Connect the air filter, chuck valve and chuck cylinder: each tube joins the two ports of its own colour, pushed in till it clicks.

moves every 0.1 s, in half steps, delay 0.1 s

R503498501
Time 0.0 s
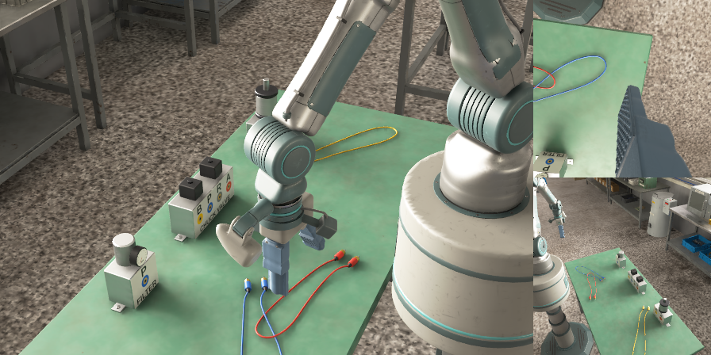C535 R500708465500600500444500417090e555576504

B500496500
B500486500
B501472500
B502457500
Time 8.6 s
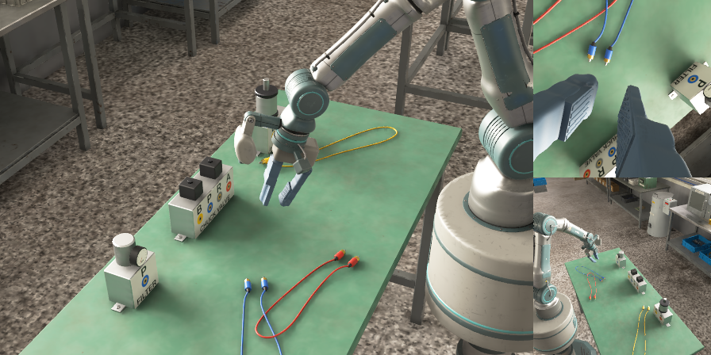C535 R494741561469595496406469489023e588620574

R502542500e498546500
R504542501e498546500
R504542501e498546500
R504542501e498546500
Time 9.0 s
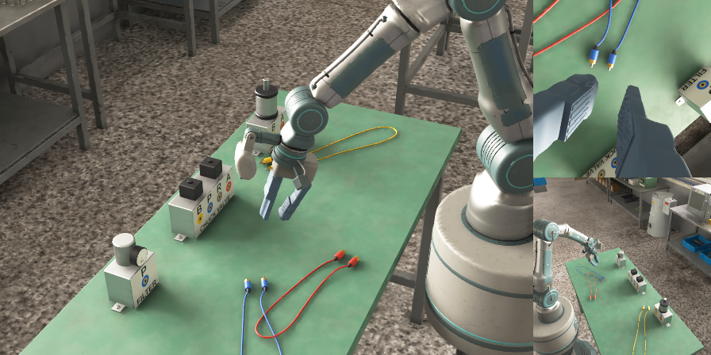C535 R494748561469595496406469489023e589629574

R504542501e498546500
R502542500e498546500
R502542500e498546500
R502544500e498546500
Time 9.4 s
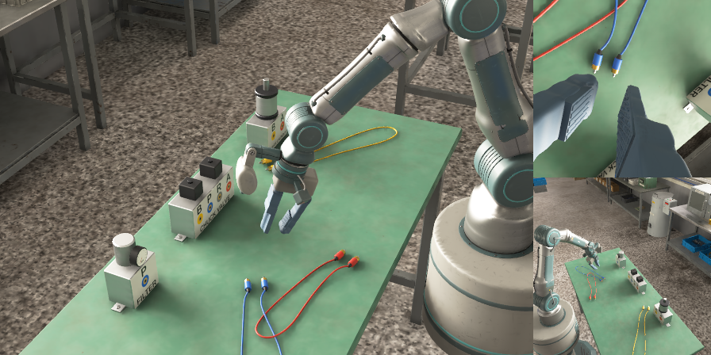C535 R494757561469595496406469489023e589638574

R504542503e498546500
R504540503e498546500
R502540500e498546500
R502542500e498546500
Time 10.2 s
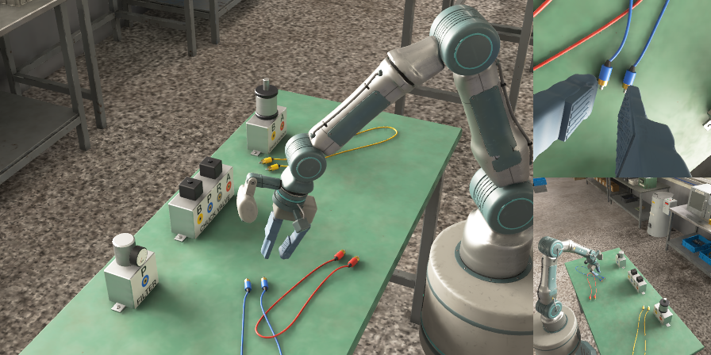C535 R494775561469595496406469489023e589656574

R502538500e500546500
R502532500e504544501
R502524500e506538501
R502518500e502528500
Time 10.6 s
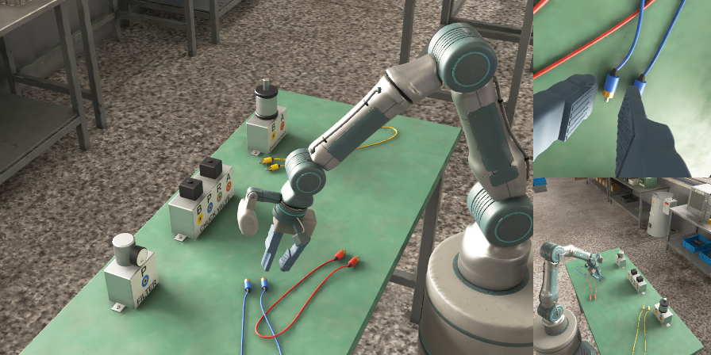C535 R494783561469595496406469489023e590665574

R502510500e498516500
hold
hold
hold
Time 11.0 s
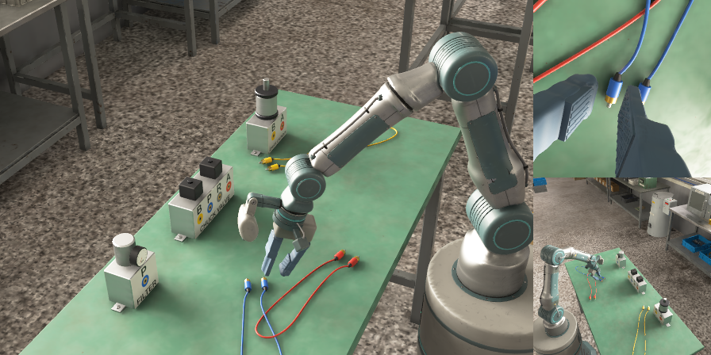C535 R494785561469595496406469489023e590667574

R500504500
R498508500
R494516499
R490524496
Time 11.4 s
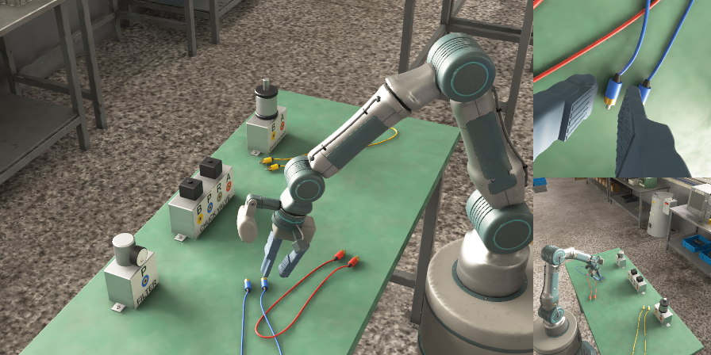C535 R493787561469595496406469489023e588667574

R486532496
R484536496
R488536498
R494532499
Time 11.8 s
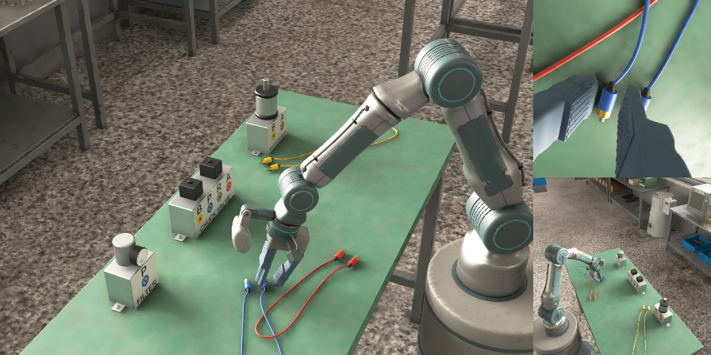C535 R490794560469595496406469489023e581670573

R498522500
R502514500500500502492
R502508500
R504506501
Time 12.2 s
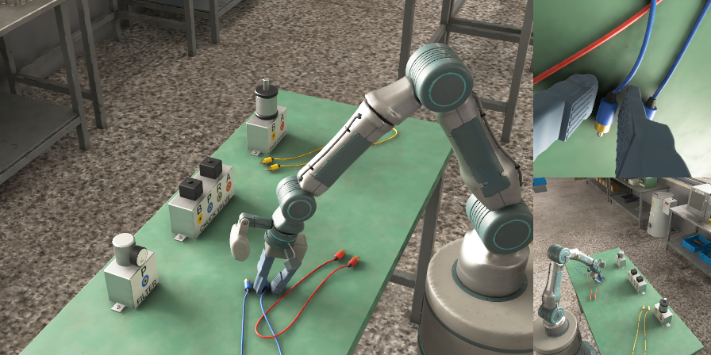C535 R490798560469595496406469489015e579672572

R502506500
hold
hold
R502502500500500500485
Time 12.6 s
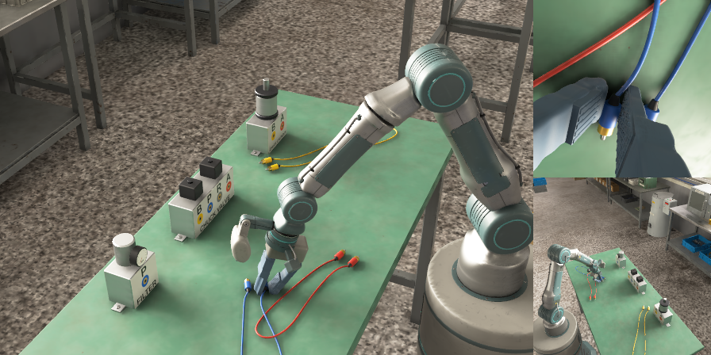C535 R490799560468595496406468489015e578672572

hold
hold
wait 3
R502492500
R502480500
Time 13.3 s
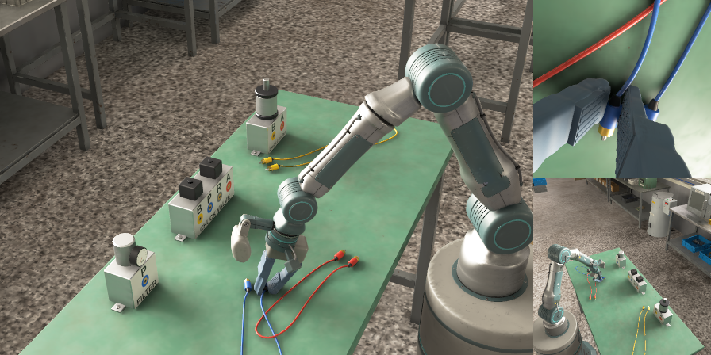C535 R490799560468595496406468489013e578672572

R502454502500498498500
R502434511500494498500
R498426536501476492500
R495434566502460488500
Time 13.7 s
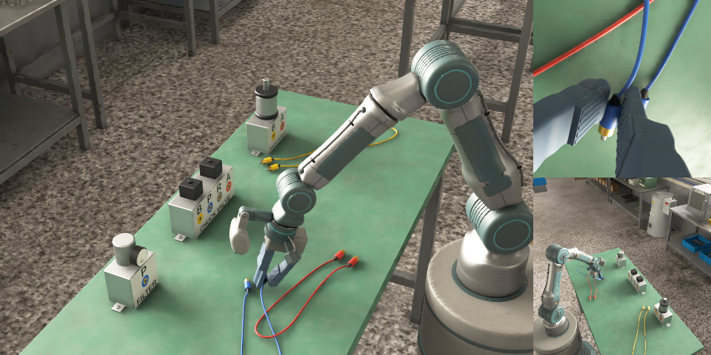C535 R490790561470595496406469486013e584669574

R492456592503448484500
R491476606505444483500
R490492610509440484500
R489498612510440485500
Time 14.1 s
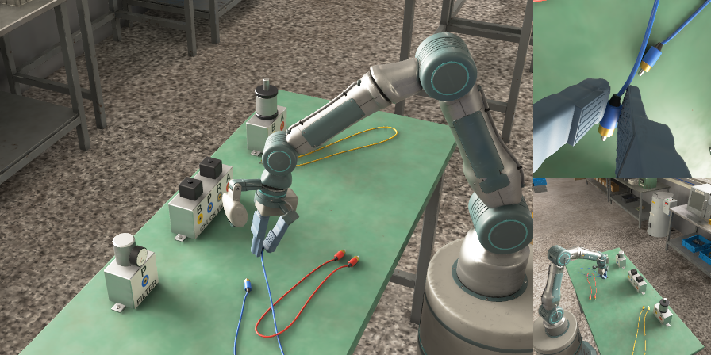C535 R488782580483598490414480452013e579671583

R487502611513440487500
R480506610514442489500
R467516605516444490500
R456526594515448490500
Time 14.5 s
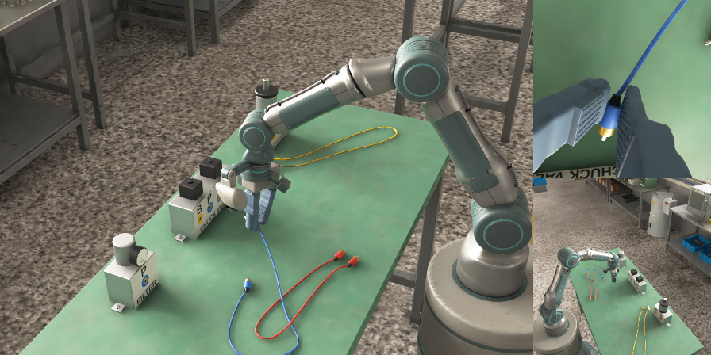C535 R484783602495600494439492421013e569678590

R448534570511464495500
R450534545506482499500
R461526524
R475516512
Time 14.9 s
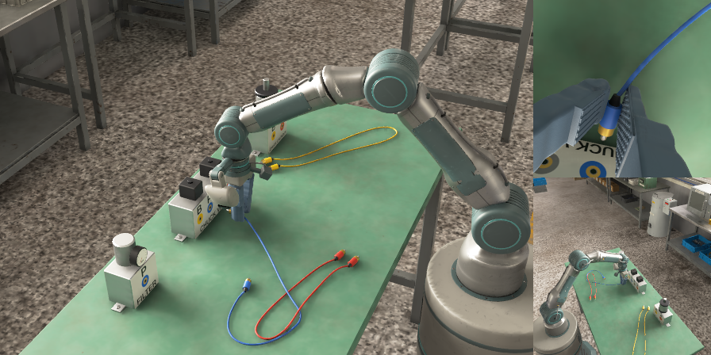C535 R473791615500600499458499409013e558687595

R489506505
hold
hold
hold
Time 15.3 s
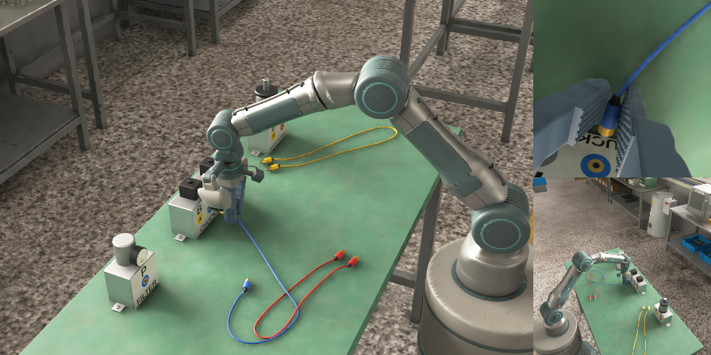C535 R471792616500600500458499409013e556689595

R499496503
R497494504
R492492506499500498500
R489490505501498497500
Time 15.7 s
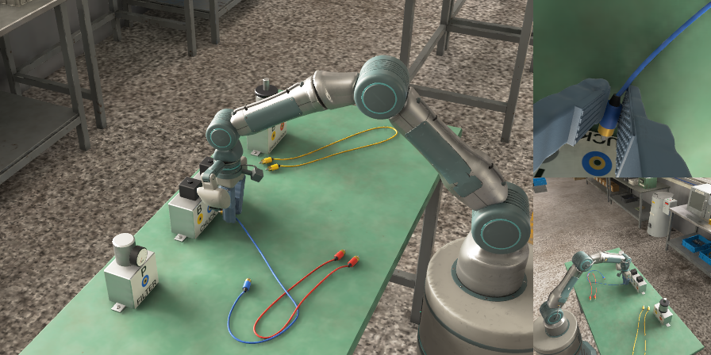C535 R470791616500600499457499410013e556689596

R484492508501498497500
R486492507
R488494508
R494496505
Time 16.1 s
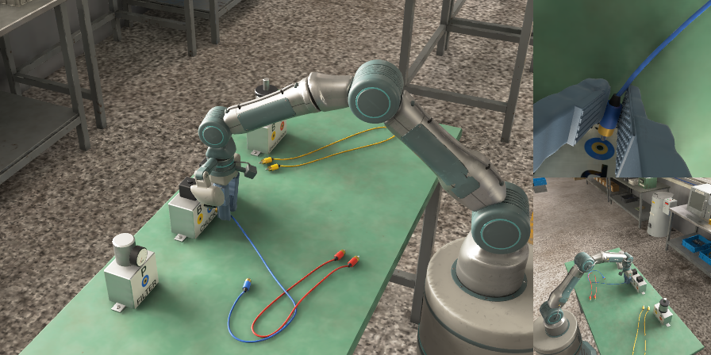C535 R467790618502600500458500409013e553692596

R494498505
R494496505
R492496506
R493496503
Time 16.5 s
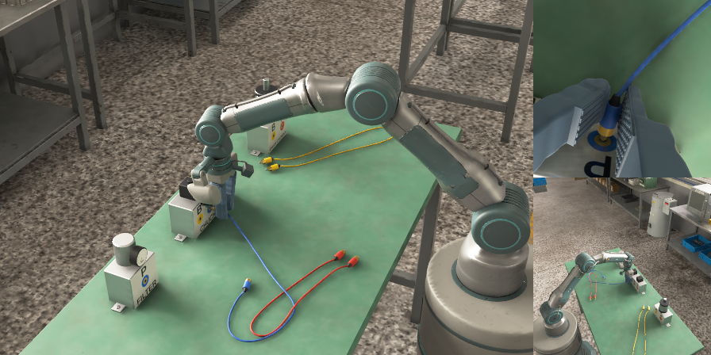C535 R465790618502600500458500409013e552694597

R491498504
R489498505
R488498508
R486498509
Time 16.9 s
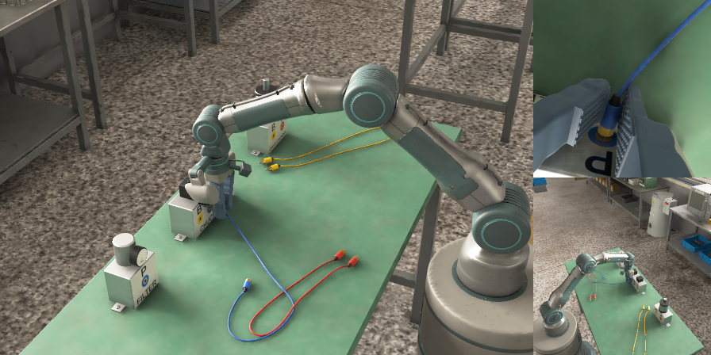C535 R464790619502600500458501409012e550695597

R485498509
R486498509
hold
hold
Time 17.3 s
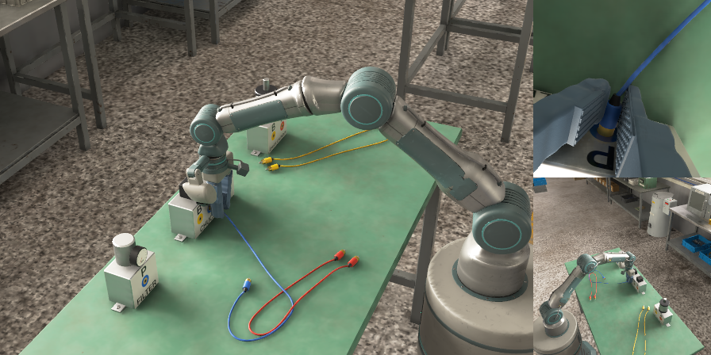C535 R463790619503600499458501409012e549697598

R495496504
R499496503
R503496501
R506496499
hold
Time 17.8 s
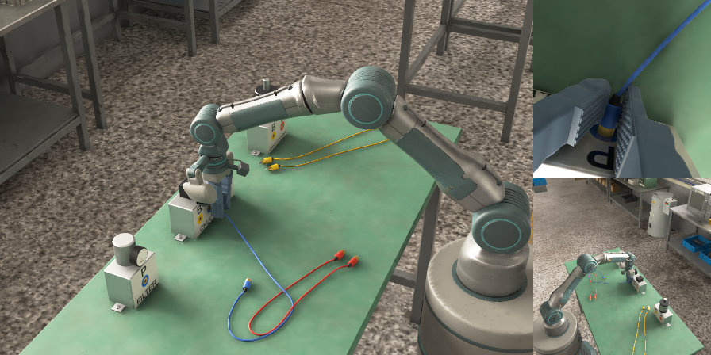C535 R463790619502600499458500409012e550696598

hold
R504496500500500500510
R503496501500500500507
R500496500
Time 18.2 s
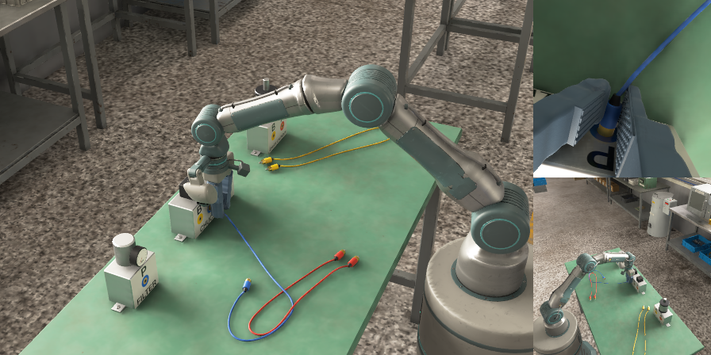C535 R463790619502600500458500409015e550695598

R499496498
hold
hold
hold
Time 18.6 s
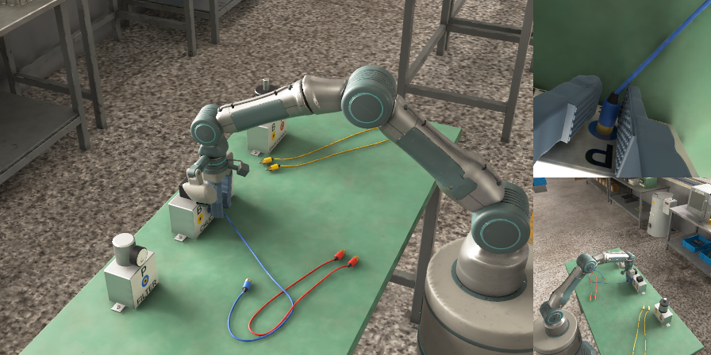C535 R463790619502600500458500409020e550696597

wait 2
R506488499500500500504
R512478497
R529462487
R549456477498502501500
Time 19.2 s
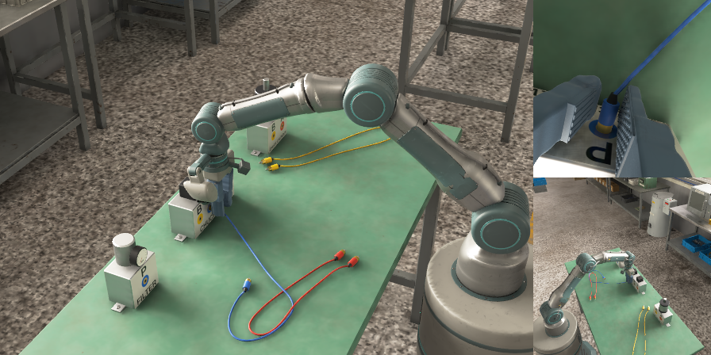C535 R465787618502600500458500409024e553693597

R573454462496512502500
R586462449493526503500
R579472425490542507500
R562482406487554510500
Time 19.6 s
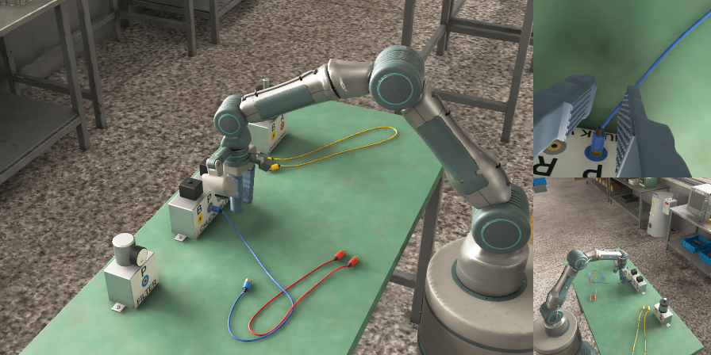C535 R481779605497600495441494420024e567679592

R538492391486560512500
R521498387486562514500
R511504384489562517500
R506506384491562518500
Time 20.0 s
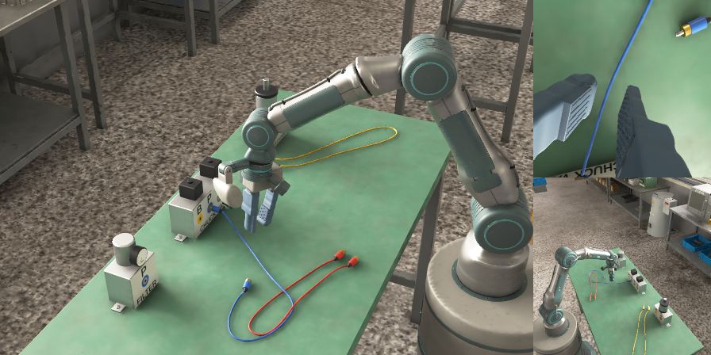C535 R485779586485598491416482448024e579672583

R503512385494560517500
R499518392494558517500
R496528411495544513500
R494536434497528510500
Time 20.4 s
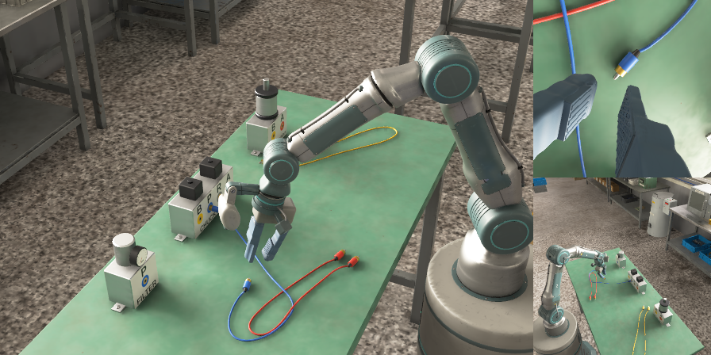C535 R485784562470595496406470485024e583670575

R491536465499512504500
R492526486500504502500
R496512499
hold
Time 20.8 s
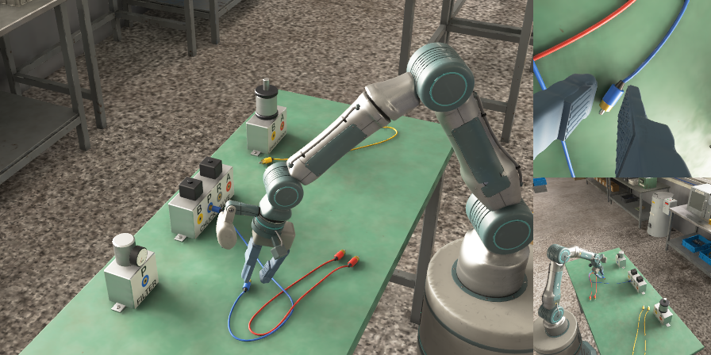C535 R483790559469595497406469489024e579672572

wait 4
R502496502
hold
hold
hold
R500496500500504500500
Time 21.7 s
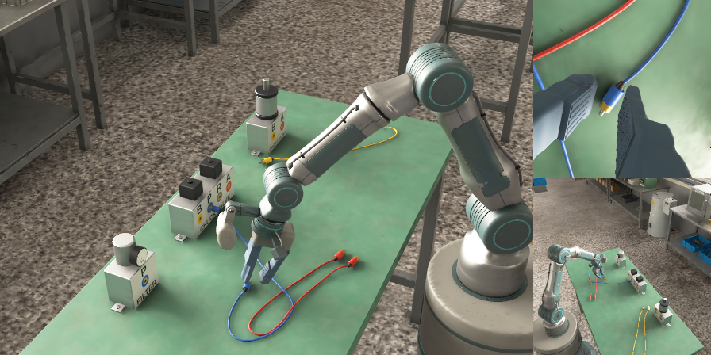C535 R483789559469595497406469489024e579672572

R500496500500508500500
R500496500500514500500
R502498502500520500500
R502498502500526500500
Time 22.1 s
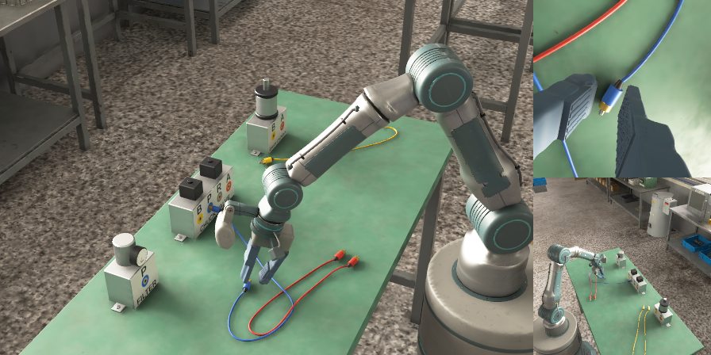C535 R482789560469595499405469497024e579672572

R500498502500530500500
R500496502500528500500
R500496502500524502500
R500496502500516502500
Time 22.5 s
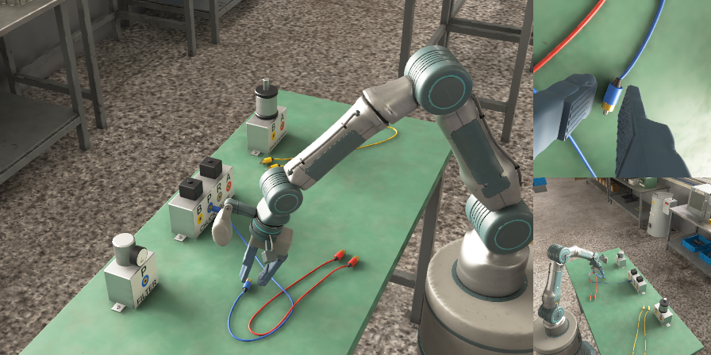C535 R482789560469595505406469517024e578672571

R498496500500510500500
hold
R500498500
hold
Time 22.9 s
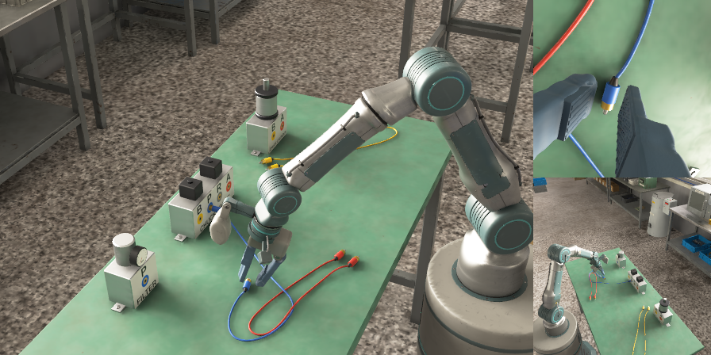C535 R481789560470595506407469519024e577673570

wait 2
R500500502
R498506502
R492516501
R490524502
R490530502
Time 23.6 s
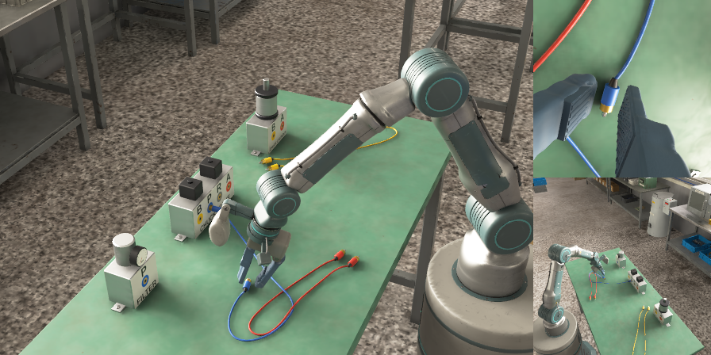C535 R480792560470595506407469519024e575674570

R494530501500500502500
R498522500
R502514502500500502492
R502508502
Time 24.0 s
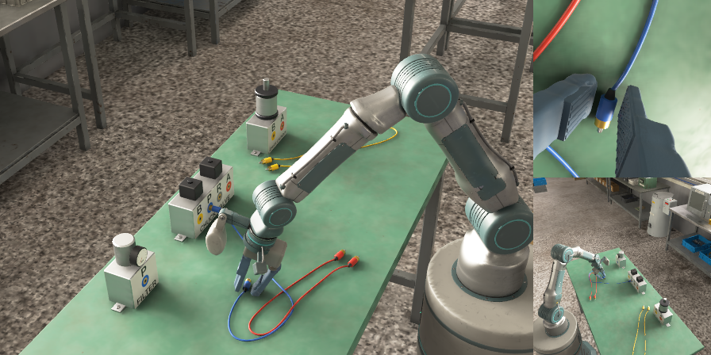C535 R479797560469595506407469519024e571676569

R502506502
R500508502
hold
hold
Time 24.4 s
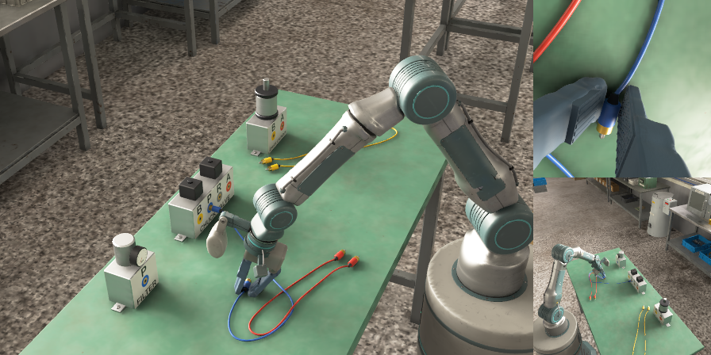C535 R479799560469595506407469519015e571676569

R502500500500500500492
R502500500500500500492
R502500500500500500493
R502500500500500500494
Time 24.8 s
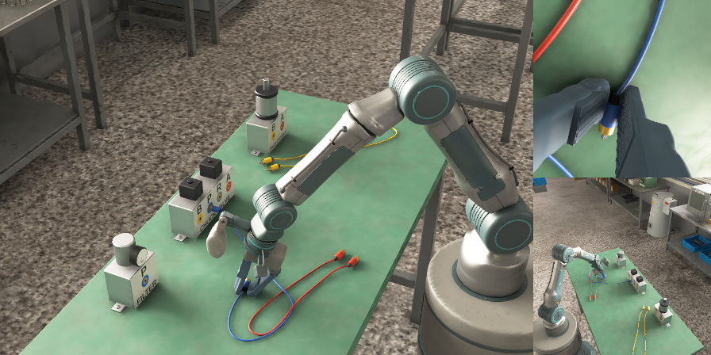C535 R479799560469595506407469519013e571677569

R502500500500500500494
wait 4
R502498500
R502490500
R502472500500498500500
R500452498500492502500
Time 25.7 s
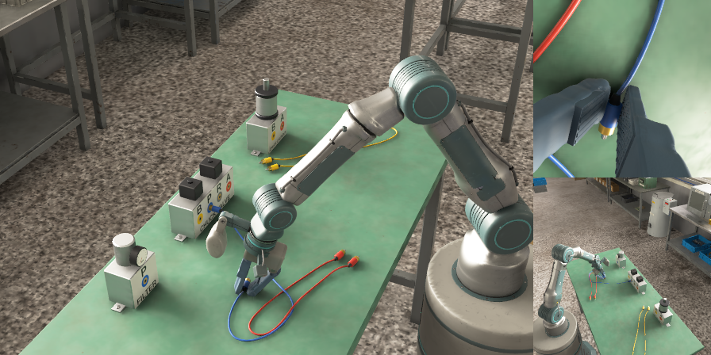C535 R479797560470595506407469519013e572676569

R491434493500476502500
R480430485500460502500
R463438473498446502500
R451456465498438502500
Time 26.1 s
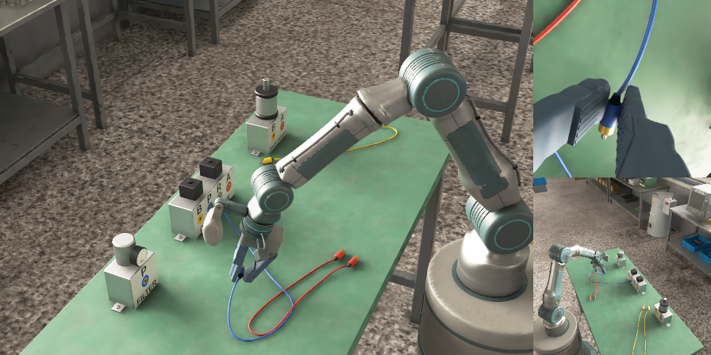C535 R475785557468595499405468496013e575673571

R443474459498432504500
R441486456497432504500
R442494458496432505500
R440498464498430505500
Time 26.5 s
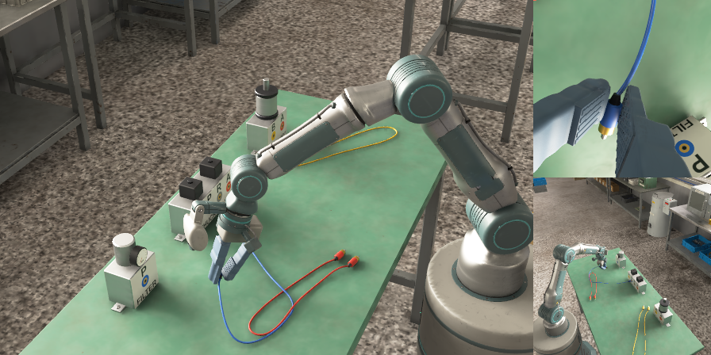C535 R461782548471594482420466450012e567679571

R438504472497430505500
R436510478496432505500
R435520491494440503500
R435528505497448502500
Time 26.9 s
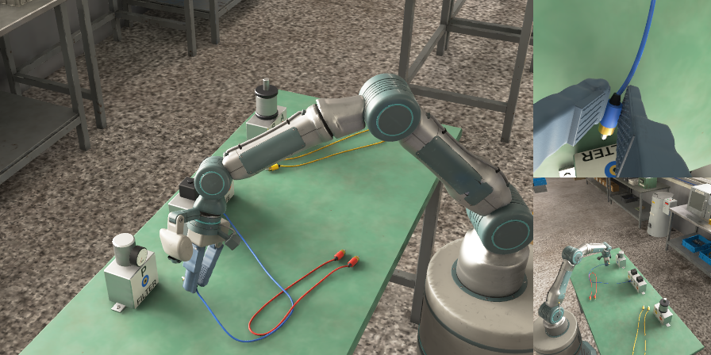C535 R450784544479593470447464424012e552691572

R444530516497466502500
R456526516499482503500
R475514513
R490506506501498502500
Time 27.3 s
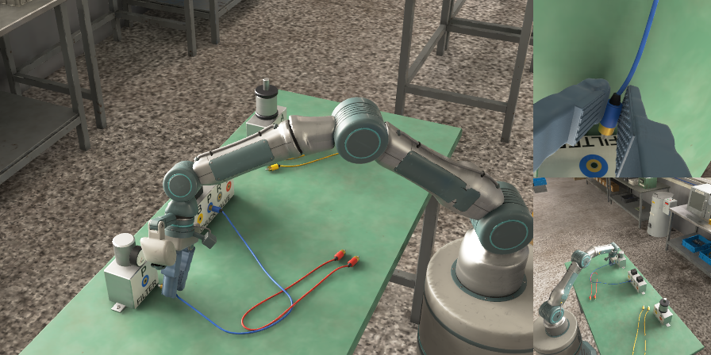C535 R440790547484593466460462416012e542703574

R499500503
R501498502500500500500
hold
hold
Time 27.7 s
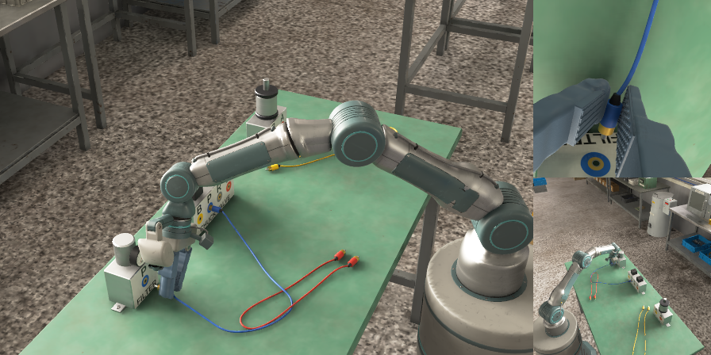C535 R439790548484593466461462416012e541704575

hold
R501496502
R497496503
R492494508
R489494509500498500500
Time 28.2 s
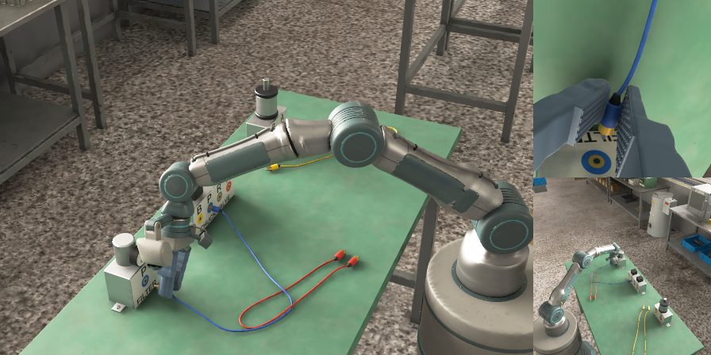C535 R438790548484593466461463416012e541705575

R485492511
R485494510
R488496509499500503500
R493496505
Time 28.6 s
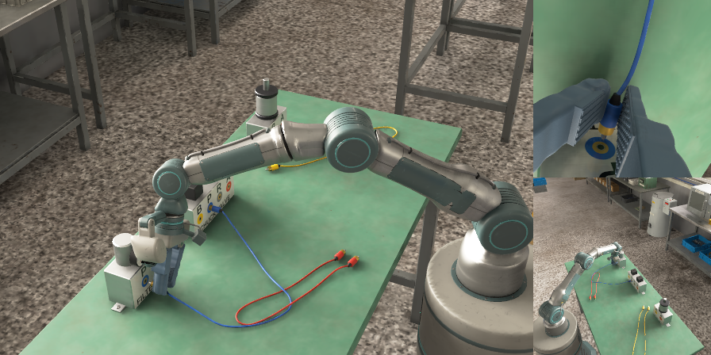C535 R435790550484593466461462416012e538709576

R495496504
R493496505
R493496505
R493496505
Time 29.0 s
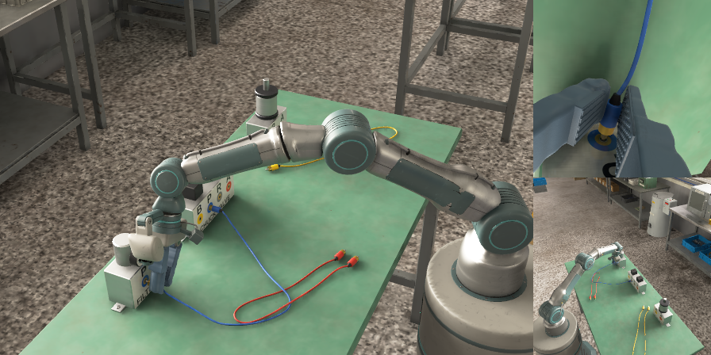C535 R433790551484592466462462416012e537710576

R491496506
R488496507
R488498507
R488498507
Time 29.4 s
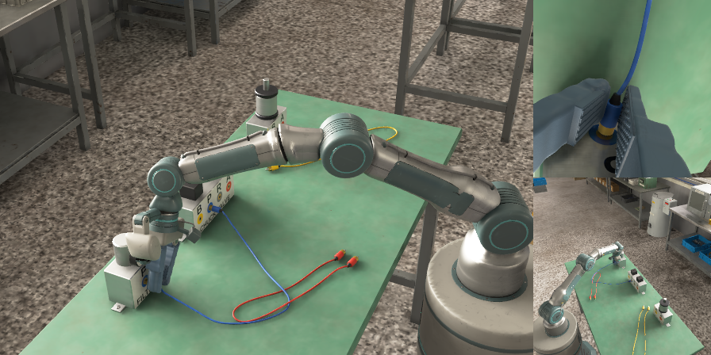C535 R432789551484593466461462416012e536713577

R488498507
R490498506
hold
hold
